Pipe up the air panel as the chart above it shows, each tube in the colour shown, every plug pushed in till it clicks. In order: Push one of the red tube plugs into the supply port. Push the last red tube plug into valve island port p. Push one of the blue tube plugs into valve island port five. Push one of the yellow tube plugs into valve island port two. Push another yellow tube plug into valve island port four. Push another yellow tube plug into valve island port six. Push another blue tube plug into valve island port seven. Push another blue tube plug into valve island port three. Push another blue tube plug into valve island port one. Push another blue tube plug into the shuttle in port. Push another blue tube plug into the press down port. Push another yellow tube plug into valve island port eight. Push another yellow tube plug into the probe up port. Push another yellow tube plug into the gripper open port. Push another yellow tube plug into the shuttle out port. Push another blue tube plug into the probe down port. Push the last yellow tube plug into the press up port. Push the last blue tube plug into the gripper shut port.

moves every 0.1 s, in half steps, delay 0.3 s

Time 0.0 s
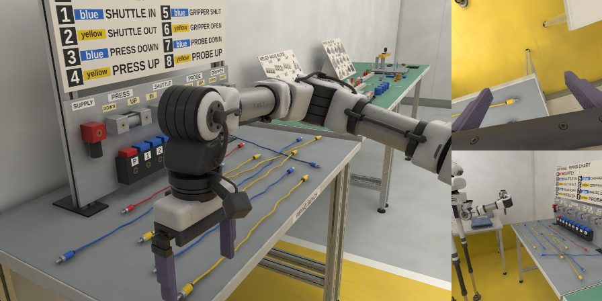C519 R485582367500600500437500422110e538536438

hold
R500494500
R500480500e500482500
R500462500e500464500
R500450500e500452500
R500450500e500452500
R500456500e500454500
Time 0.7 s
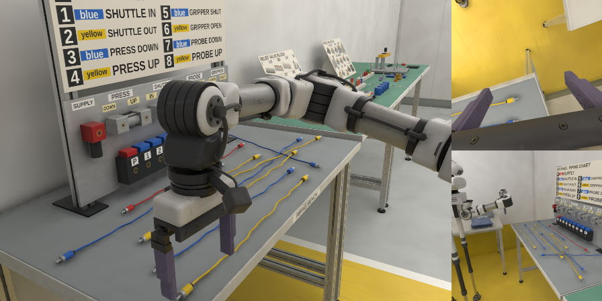C519 R485577367500600500437500422110e538533438

R500472500e500464502
hold
hold
hold
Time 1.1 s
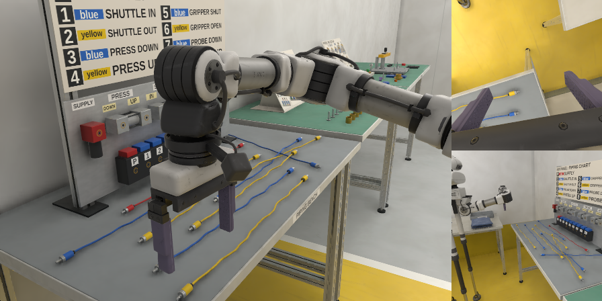C519 R485570367500600500437500422110e538524438

hold
hold
R500498500
B501498501
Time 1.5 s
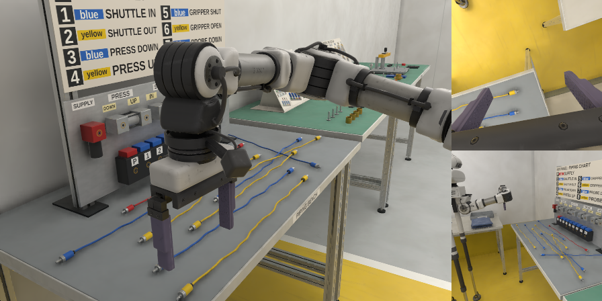C519 R485570367500600500437500422110e538523439

B503493502
B507486504
B510480505
B513474507
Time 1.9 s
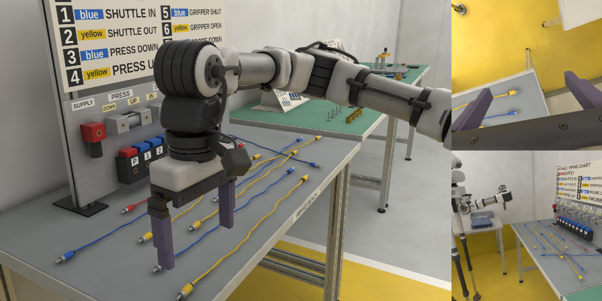C519 R486569367500600500437500422110e538523439

B515470508
B517465510
B518462510
B520459511
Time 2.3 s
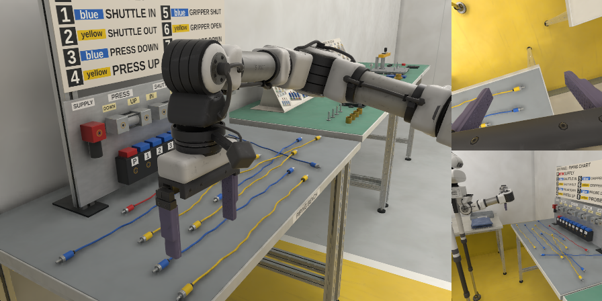C519 R487569375500600500439500421110e539523448

B521457512
B522456513
B522455512
B522456512
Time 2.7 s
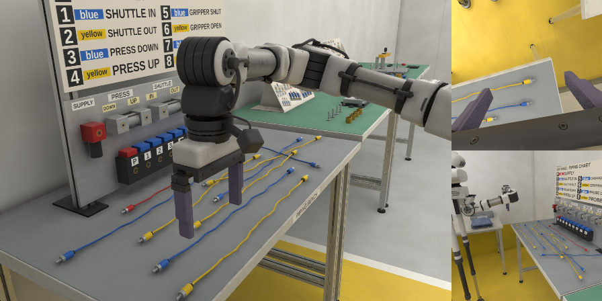C519 R491569389500600500442500419110e539523462

B520458511
B519462511
B517465509
B515469509
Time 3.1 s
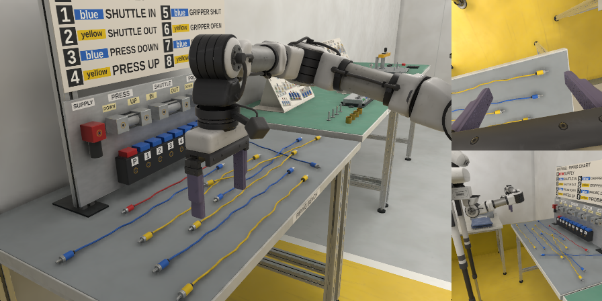C519 R493569402500600500444500417110e539523478

B513474507
B510480506
B507486504
B504492502
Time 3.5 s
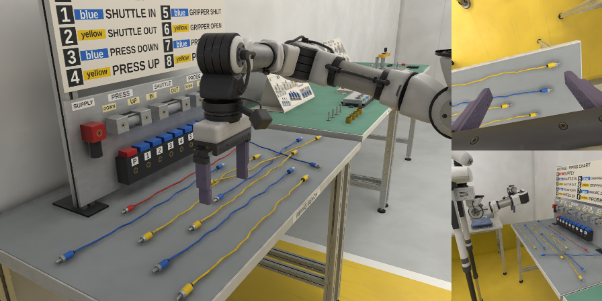C519 R495569412500600500446500416110e539523489

hold
hold
hold
R492504511498508498460
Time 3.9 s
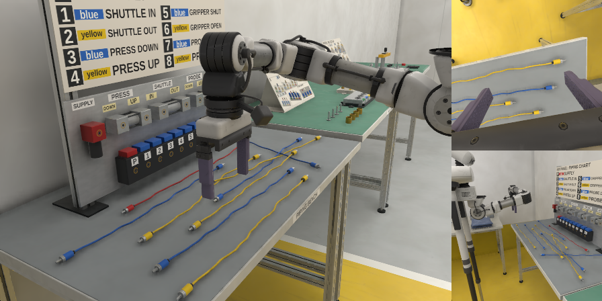C519 R495569415500600500447500415110e539523493

R484508524495516495460
R474514536491526492460
R469516544487532490460
R461518551485536490460
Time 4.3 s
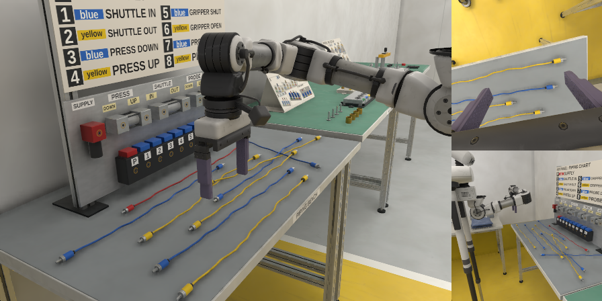C519 R493570418502600498441500419097e540524494

R459520556485536490460
R458520558485536492460
R458520558485536492460
R458520558485536494465
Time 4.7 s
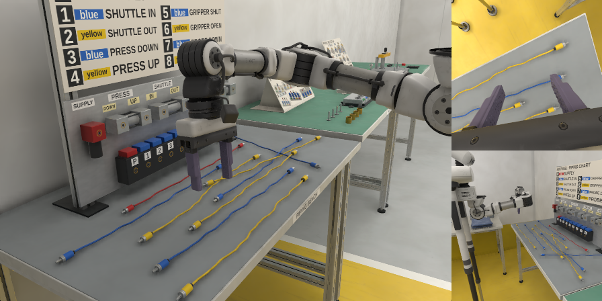C519 R486574427507599488425498434070e543529499

R458520558483536493500
R458520558483538495500
R459518556484536497500
R460518556484536499500
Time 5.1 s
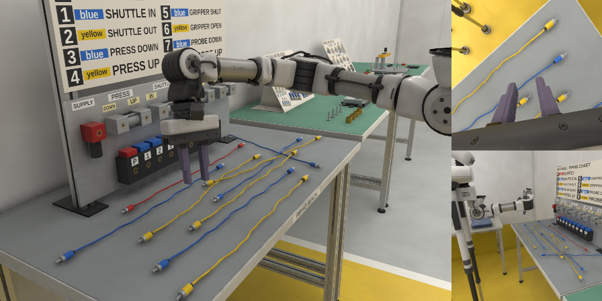C519 R477578439508597475410496456022e546535504

R460518556482536499500
R459518556482536499500
R459518556484536501500
R460520556483536503500
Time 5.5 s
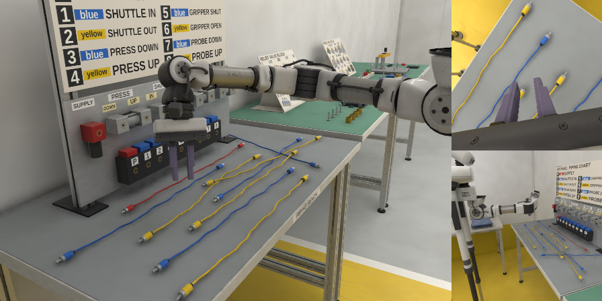C519 R468582452501592460401494484022e550541507

R460520558483536503500
R458520560483536505500
R458520560485536506500
R460520560485536508500
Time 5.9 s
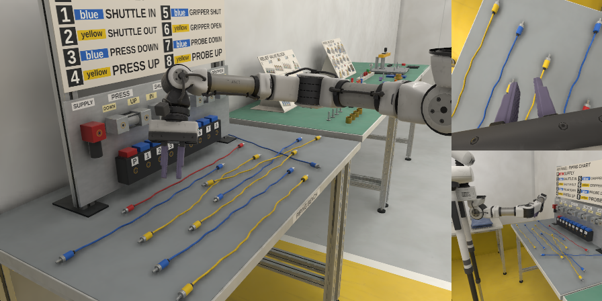C519 R460586463489586451401493510022e553547510

R460520558485536508500
R462522557484536510500
R463522551486536510500
R471522544486534512500
